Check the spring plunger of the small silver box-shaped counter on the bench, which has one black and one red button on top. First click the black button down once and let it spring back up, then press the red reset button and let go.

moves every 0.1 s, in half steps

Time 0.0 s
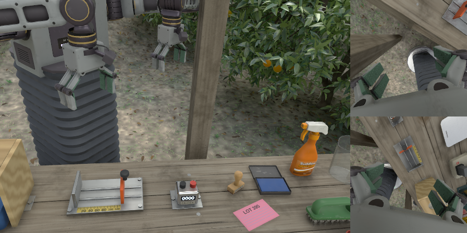C531 R448587411501600500438500421112e349544400 L500593492500600500439500421112e518551590

R499498503500500500460 L499498503
R513502501497504499460
R534510498495508498460
R556520497493512494460
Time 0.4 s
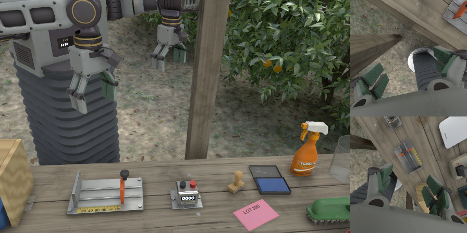C531 R453588410502600498435499424072e352544400 L500593492500600500439500421112e518551590

R575530495490518493460
R585536495488520492460
R592538494487522490460
R591542493487522490470e581500515
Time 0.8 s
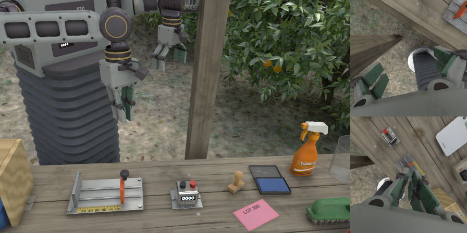C531 R473597408506599489424497435003e367544401 L501593492500600500439500421112e518551590

R586542492485522491500
R584546493484522489500
R584550493486522489500
R582554492487522490500
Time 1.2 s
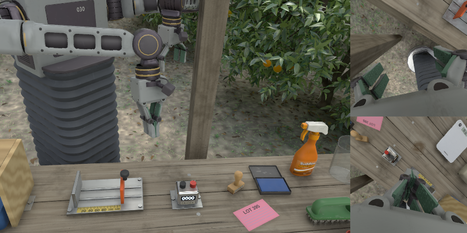C531 R492608407509597478414497449000e384546406 L500593492500600500439500421112e518551590

R578556494487522490500
R574562494486520489500
R569568493486520489500
R561576495487520490500 L496496502
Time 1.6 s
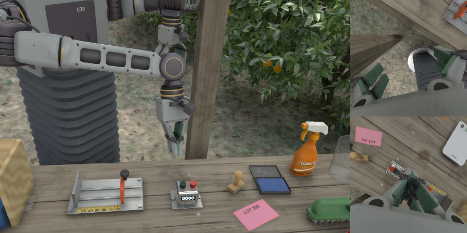C531 R509623405511594468407498464000e400552413 L501593492500600500439500421112e518551590

R552580494488518492500
R540578496490512493500
R523572498
R511556500
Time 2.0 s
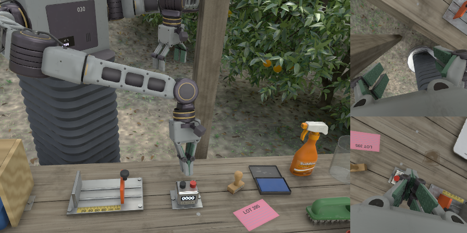C531 R517640404510592463404499471000e411562421 L501593492500600500439500421112e518551590

R502538499
R497522499
hold
hold
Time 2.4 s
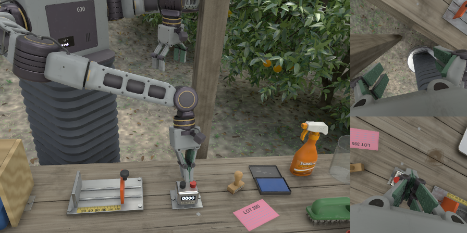C531 R517644404511592462404500471000e413565422 L501593492500600500439500421112e518551590

hold
R496498502
R496500502
R493508499
R491516500
R491518500
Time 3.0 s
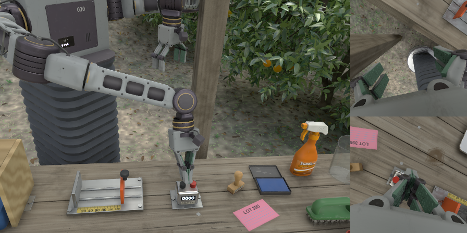C531 R516647404511592462404500471000e412566422 L501593492500600500439500421112e518551590

R493518499
R496518500
R496516502
R498516501
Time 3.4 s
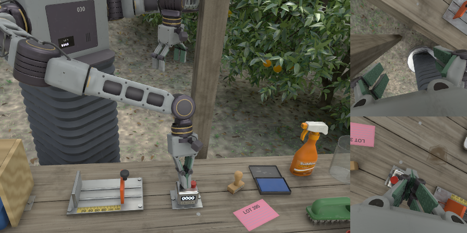C531 R516651404511592462404500471000e412568422 L501593492500600500439500421112e518551590

R498514501
hold
hold
R496502500
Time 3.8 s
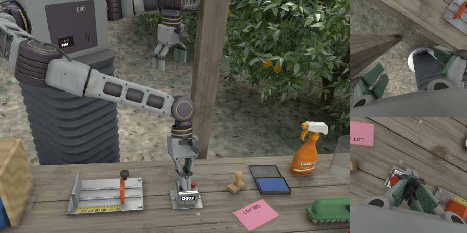C531 R516653404511592462404500471000e413569423 L500593492500600500439500421112e518551590

R496486500
R498470501
R510466502
R521472504
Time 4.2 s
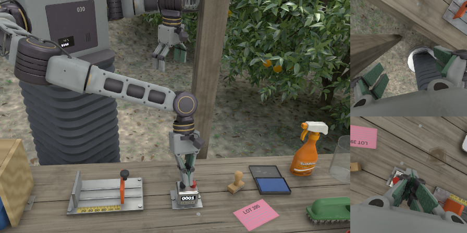C531 R518648404511592462404500471000e413567422 L501593492500600500439500421112e518551590

R531484506
R533498505
R521512504
R508516503
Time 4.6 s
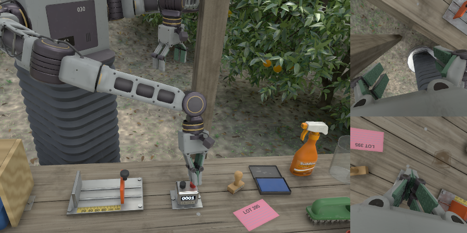C531 R524649405511592463404499471000e419569429 L501593492500600500439500421112e518551590

R500516500
R496516500
R494516501
R496514500
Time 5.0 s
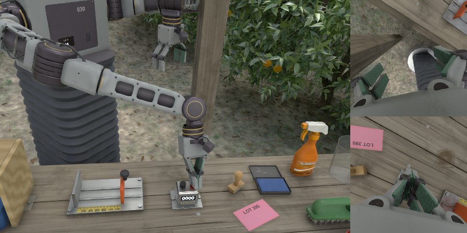C531 R524653405511592462404500471000e420571430 L500593492500600500439500421112e518551590

R496510500
hold
hold
R496488500
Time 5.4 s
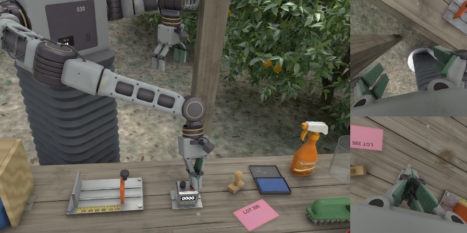C531 R524653405511592462404500471000e420572431 L501593492500600500439500421112e518551590

R496466500500500500540
R494436501500500500540
R487416501500502500540
R477406503500500500540
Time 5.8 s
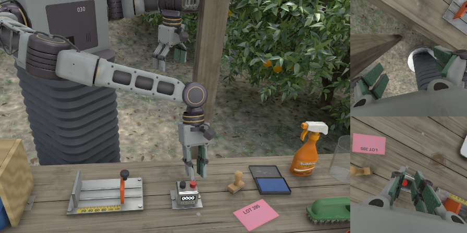C531 R523639405511592462404500471034e418565427 L501593492500600500439500421112e518551590

R466408502500500500540
R455418502500500500540
R446430502500500500540
R451452502500500500533
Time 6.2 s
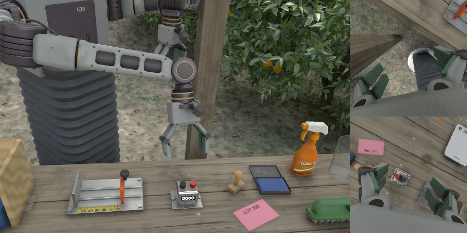C531 R513622405512592462404500471106e408554418 L501593492500600500439500421112e518551590

R464470503e478478486
R479486503
hold
hold
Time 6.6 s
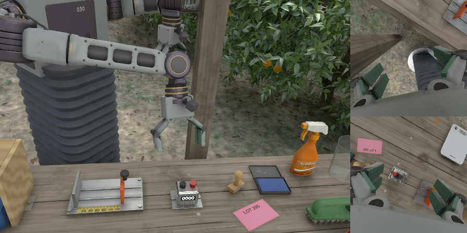C531 R510620406512592462404500471112e404551416 L501593492500600500439500421112e518551590

hold
hold
hold
R494494501
R492494501
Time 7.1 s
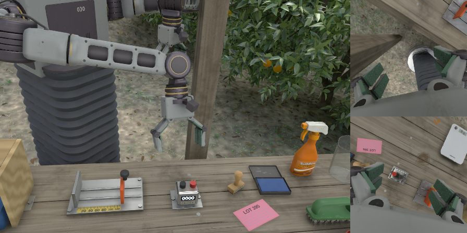C531 R510620406512592462404500471112e404551416 L501593492500600500439500421112e518551590

hold
hold
R498496501
hold
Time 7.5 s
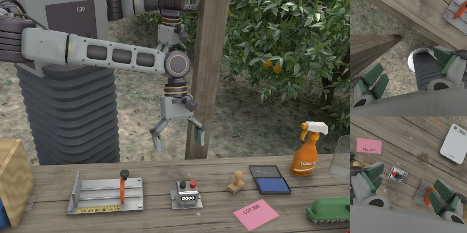C531 R510620406512592462404500471112e403551415 L501593492500600500439500421112e518551590

hold
hold
hold
hold
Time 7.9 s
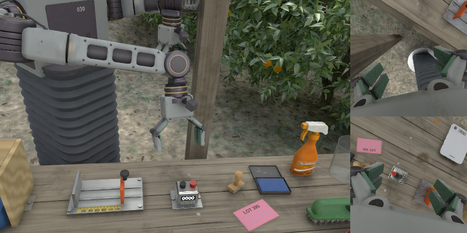C531 R510620406511592462404500471112e404551415 L501593492500600500439500421112e518551590

done
